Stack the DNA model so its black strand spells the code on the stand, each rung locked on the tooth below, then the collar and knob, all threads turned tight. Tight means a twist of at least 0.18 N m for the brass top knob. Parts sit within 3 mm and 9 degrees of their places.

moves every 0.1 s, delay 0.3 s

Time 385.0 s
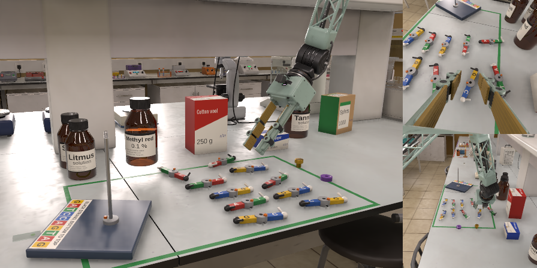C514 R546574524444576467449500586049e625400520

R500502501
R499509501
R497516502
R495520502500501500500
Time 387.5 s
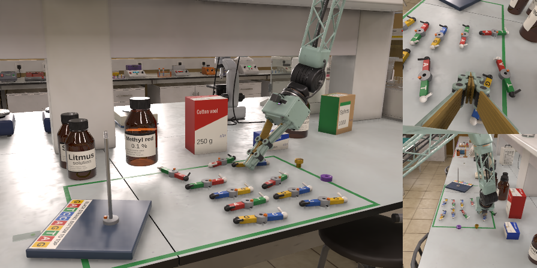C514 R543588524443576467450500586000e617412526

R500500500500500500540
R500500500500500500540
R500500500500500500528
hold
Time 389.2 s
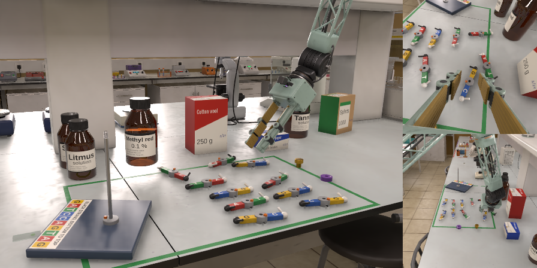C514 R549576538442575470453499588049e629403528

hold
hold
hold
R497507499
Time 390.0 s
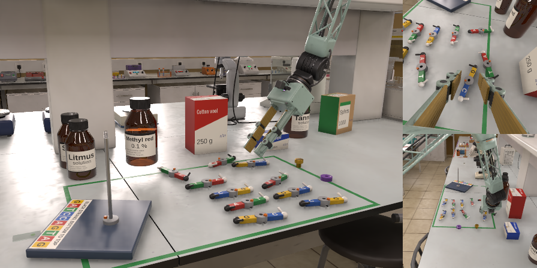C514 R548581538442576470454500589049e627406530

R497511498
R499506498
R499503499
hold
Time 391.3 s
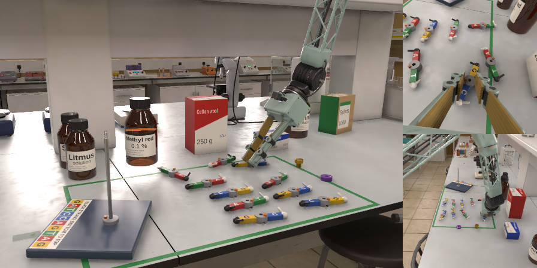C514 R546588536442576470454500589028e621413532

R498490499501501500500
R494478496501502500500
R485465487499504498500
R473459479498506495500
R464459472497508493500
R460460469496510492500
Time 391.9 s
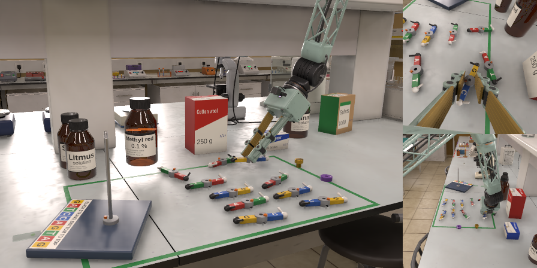C514 R544582535441576471456500590028e622410529

R459463468496512493500
R460466467496512494500
R463469469497512494500
R466473471498512494500
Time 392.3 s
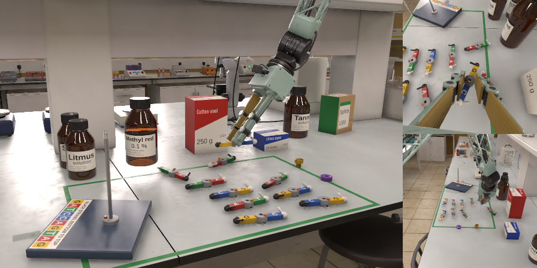C514 R529566524446580475468508594028e620396510

R468474472498511495500
R470477473499511496500
R471479474499511496500
R473481474499511497500
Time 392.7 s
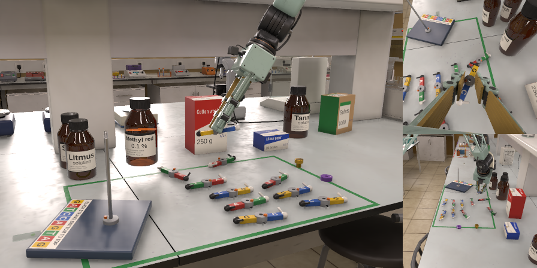C514 R514553511451585481486514598028e617388492

R475482475500511497500
R476483476501511497500
R477484476501510498500
R477486477501510498500
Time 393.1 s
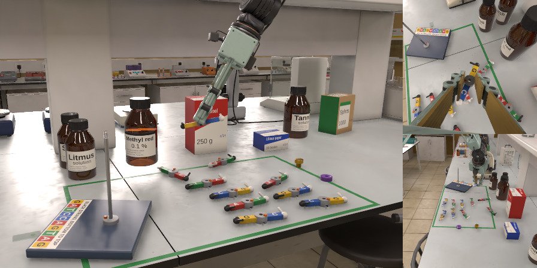C514 R502545500454588487502515599028e615384479

R479487477501511499500
R479487477501511499500
R480488476502511499500
R480488475502511500500
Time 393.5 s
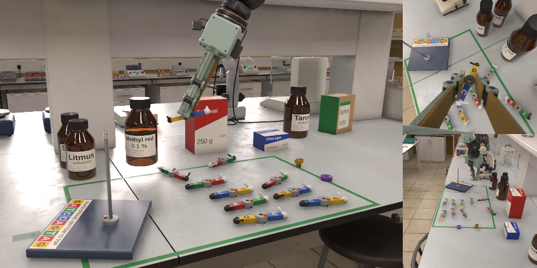C514 R493538490456590496517513598028e613383468

R480489475502512500500
R481490475502512500500
R481491475502512500500
R481492474502513501500
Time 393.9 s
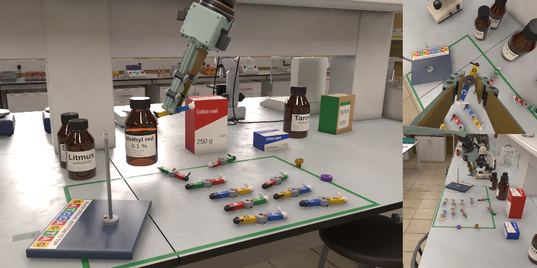C514 R484533480458590504533511594028e610382458

R482492473503513501500
R482493473504514501500
R483493473504515501500
R483494471506516502500
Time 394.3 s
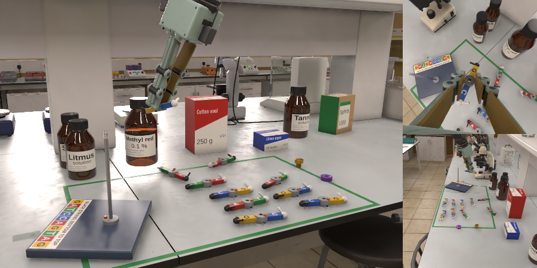C514 R476530469460590514549508587028e606384448

R482494469507518503500
R481495466509520503500
R481496462510523504500
R480497457512525505500
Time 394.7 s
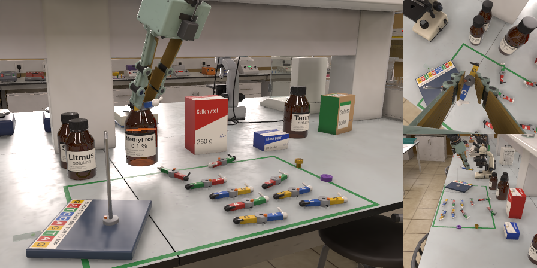C514 R469527458464589528567504574028e601388436

R480499456512525506500
R481504458511523505500
R484508465509519505500
R488511474506512503500
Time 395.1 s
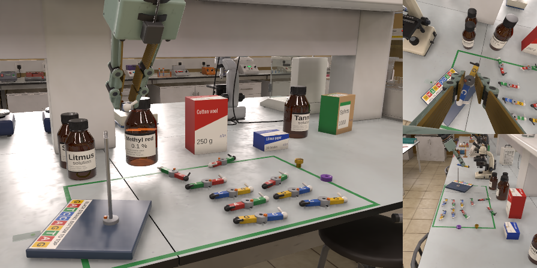C514 R461525441473582550587500548028e590399418

R492510484503505502500
R497507494
hold
hold
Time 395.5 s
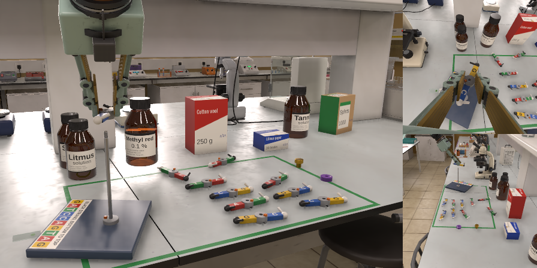C514 R455527428483575563597500526028e577419402

hold
hold
hold
R499501500
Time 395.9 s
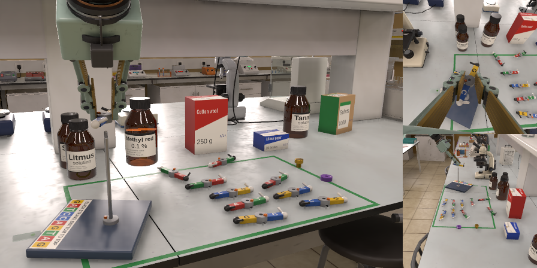C514 R455528427482575563596501526028e576421401

hold
R499501500
hold
hold
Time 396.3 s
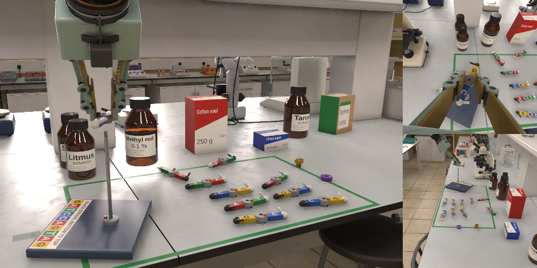C514 R455529427482575563596501526028e576421401

R501504500
R502508499499499499500
R502510499
R501507499
R500507500
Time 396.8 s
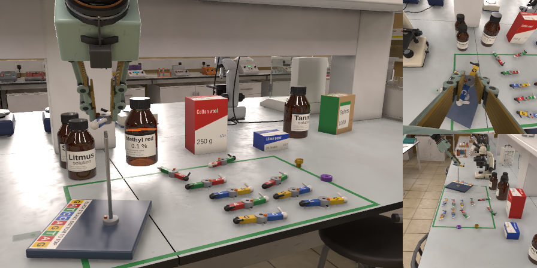C514 R455529427482575563596501526028e576422401

R500507500
R500509501
R500509500
R500509500
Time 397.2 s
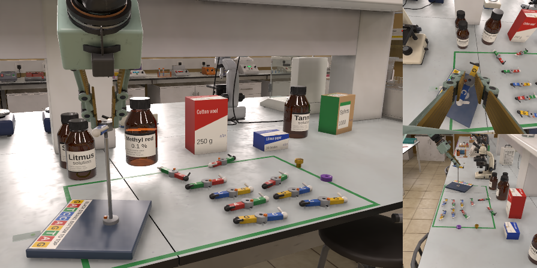C514 R455533427482576563596500527028e575422401

R500508499
R500508499
R500508500
R500506500
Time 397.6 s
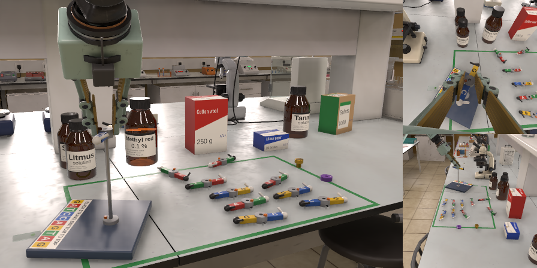C514 R455537427482576563596500527028e574424401

hold
hold
R500501501
R500498501
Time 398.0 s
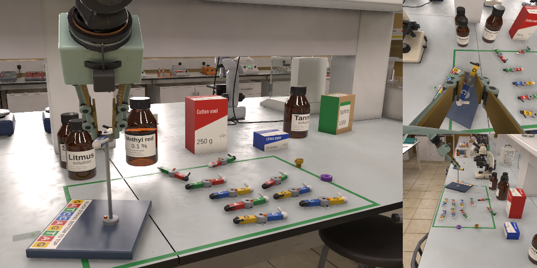C514 R455538427482576563596500527028e574425400

hold
R500499501500500501500
R500504500
R500507500
hold
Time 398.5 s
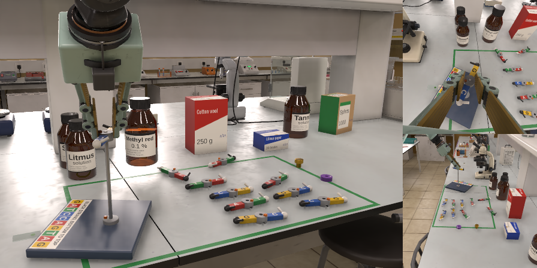C514 R455538427482576562596500527028e574424401

hold
R500502500
R500498499
hold
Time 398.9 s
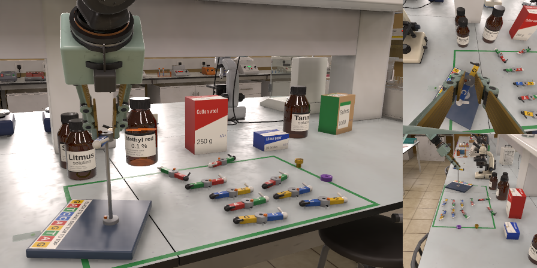C514 R455538427481576563596501527028e574424400

R500499500
R500504500
R500507500
hold
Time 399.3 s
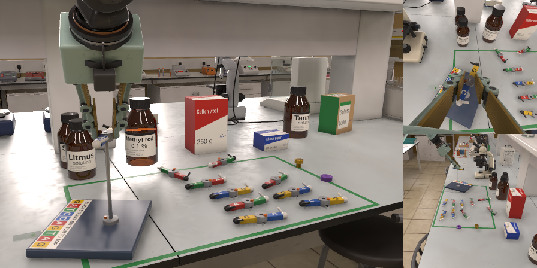C514 R455538427482576563596501527028e574424400

R500502500
hold
hold
R500506500
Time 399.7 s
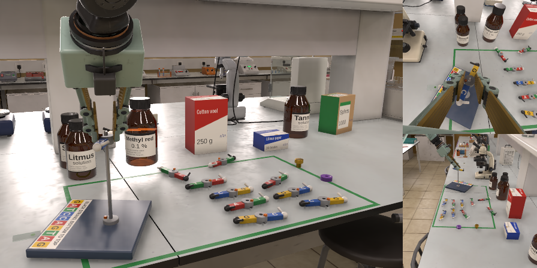C514 R455540427482576563596501527028e574425400

R500513500
R499522500
R500528500
R500536500
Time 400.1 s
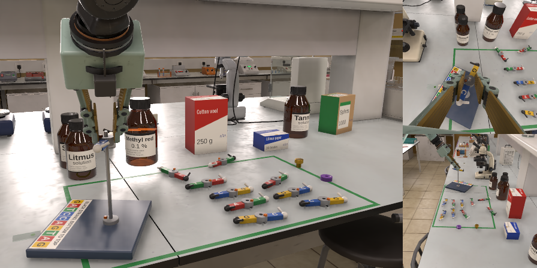C514 R455541427482576562596501527028e574425400

R500543500
R500548500
R500546499
R500541499
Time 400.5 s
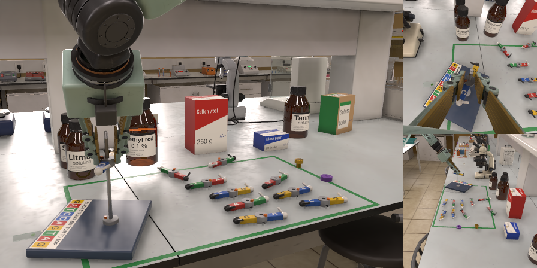C514 R455554427482576563596500527028e571431399

R500535499
R500527500
R500520500
R500513500
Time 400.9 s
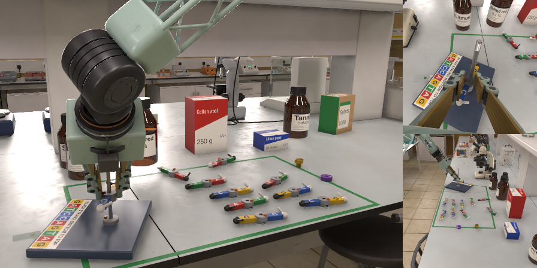C514 R455573427482576563596500527028e565441398

R500509500
R500506500
R500505500
hold
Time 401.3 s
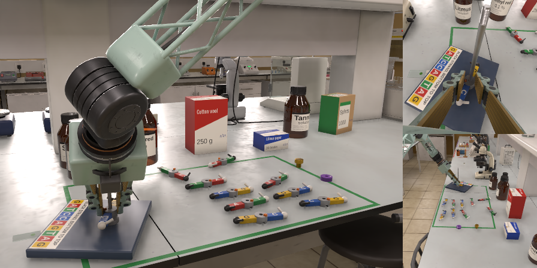C514 R455580427482576563596501527028e563447398

R500502500
hold
hold
R500502500500500500521
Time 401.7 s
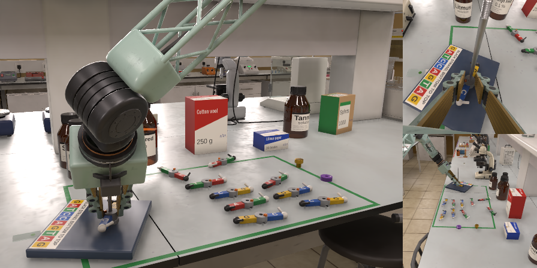C514 R455581427482576563596501527028e563448397

hold
hold
hold
hold
hold
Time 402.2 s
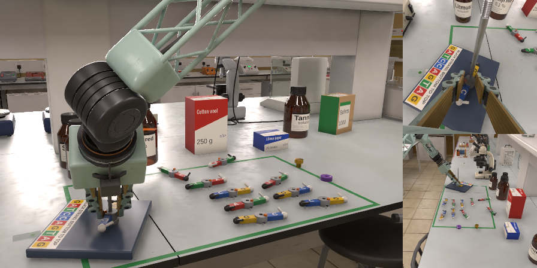C514 R455582427482576563596500527036e563448397

R501495496500499500500
R504487490500496499500
R509477483499489497500
R516472477497479494500
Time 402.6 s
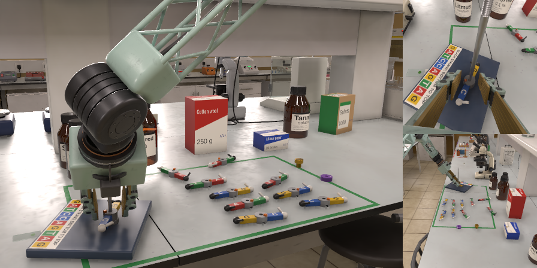C514 R455582427482576563596501527049e563448397

R524473481496472491500
R532478491495469488500
R539485505494469487500
R547490522493470487500
